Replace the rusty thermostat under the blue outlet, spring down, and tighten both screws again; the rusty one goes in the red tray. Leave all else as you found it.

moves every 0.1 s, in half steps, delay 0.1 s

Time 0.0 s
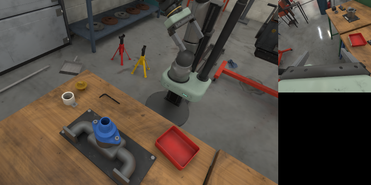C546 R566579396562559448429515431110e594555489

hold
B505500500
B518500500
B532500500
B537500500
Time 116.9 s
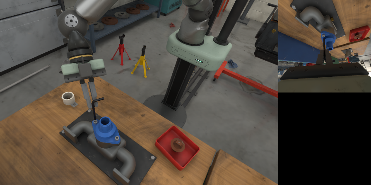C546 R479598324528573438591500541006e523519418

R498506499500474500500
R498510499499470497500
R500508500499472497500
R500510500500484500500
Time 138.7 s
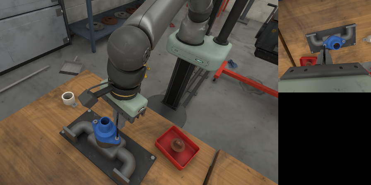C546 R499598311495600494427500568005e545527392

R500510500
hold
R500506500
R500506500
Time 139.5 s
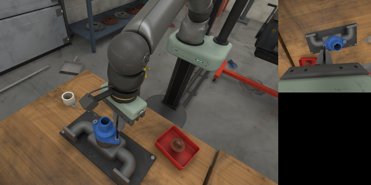C546 R499601311495600494427500568005e545527392

R497504501
R497504501502490501500
R498504499500486500500
R501504496500508500500
R504500495499528502500e514502491
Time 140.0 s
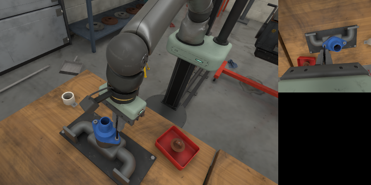C546 R499602311495600494424500565005e544527392

R505500498499514502500
R504498500498490499500
R501498503499480497500
R500498504499482497500
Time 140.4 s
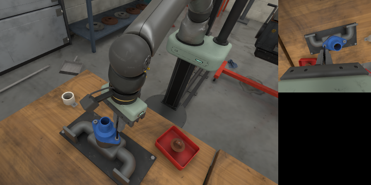C546 R499602311494600494427499568005e546527392

R499498502500506500500
R500498500500526500500
R500500500501514498500
R500500500501492498500
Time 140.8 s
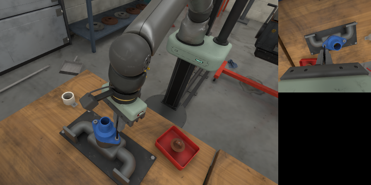C546 R499602311494600494431500572005e546527392

R500500500500490500500
hold
hold
R501500498500500500540
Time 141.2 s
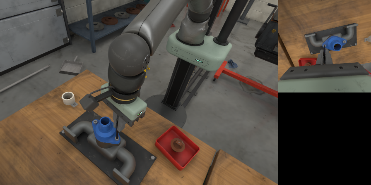C546 R499602311494600494427500569005e545527392

R501500498500500500540
R500500500500500500540
R499500502500500500540
R500500500500500500540
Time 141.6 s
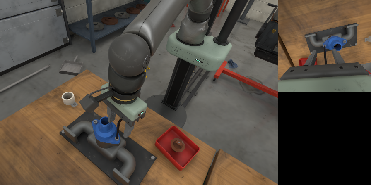C546 R499602311494600494427500569069e545527392

R500500500500500500512
hold
hold
R500500500500512500500
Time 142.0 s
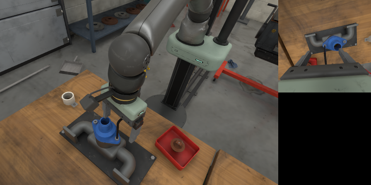C546 R499602311494600494427500569096e545527392

R500500500501534498500
R500500500501554498500
R500500500501572496500
R500498500503578493500
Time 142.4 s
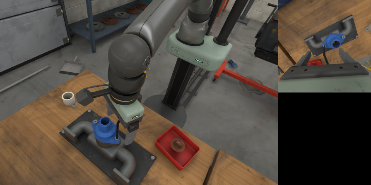C546 R499602311494600496452500588096e546528391

R500496500503576488500
R498498499501572486500
R497498501500566483500
R499498502499560480500
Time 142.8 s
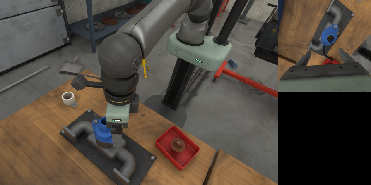C546 R499601311502600499507501600096e545535388

R500498500494556478500
R498500499491550475500
R498502499488542471500
R498506499482536469500
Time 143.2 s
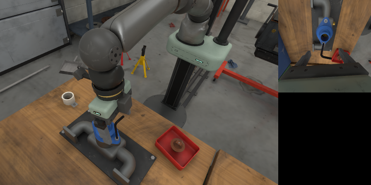C546 R499601311518598490546501589096e539537391

R498504499478532468500e472472532
R498504499475526464500
R498504499473518466500
R496504500472512467460
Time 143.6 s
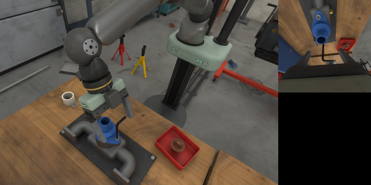C546 R498602310538587467565500576096e533533398

R498502499473506470500
R498502499481502477460
R498500499491502490460
R500500500496500499462
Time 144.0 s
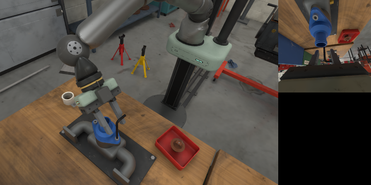C546 R498602310551572452569500573023e524534405

R502500501
hold
hold
R500500500
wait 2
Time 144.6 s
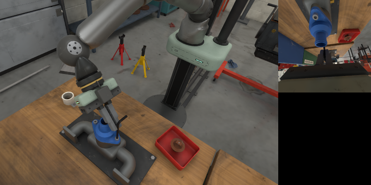C546 R498602310551571451568501573006e524534405

R500484500
R500466506
R495456528
R490460548
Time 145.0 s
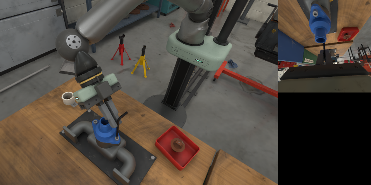C546 R498598311551571452568501573006e524532406

R488474551501502498500
R489490543504506501500
R488502541508518507500
R484508545513532511500
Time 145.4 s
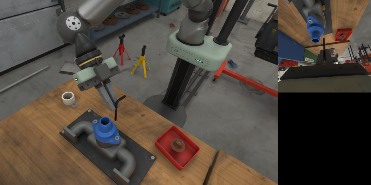C546 R495593322548573451572500570006e524522413

R477516558520550514500
R472524564529564518500
R476528566535572516500e579436495
R478532562537574510500e581458474
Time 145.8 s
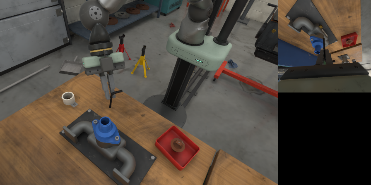C546 R491597335518585451594500535006e534506419

R479534558539576505500
R482536557540576501500
R485536554540574496500
R490538552539574489500
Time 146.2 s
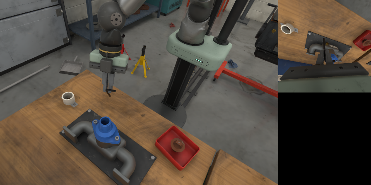C546 R486605348495597474598500478006e550500412

R493538551536576484500
R496538548534576479500
R498540544529574475500
R500542543524574471500
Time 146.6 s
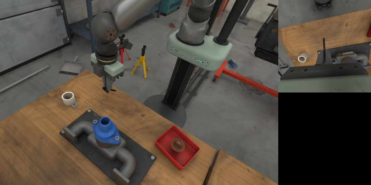C546 R485613359502600503570500428006e553510400

R501542541520576467500e448562484
R502542538514576465500e442560494
R502544533508574462500
R501544530504574463500
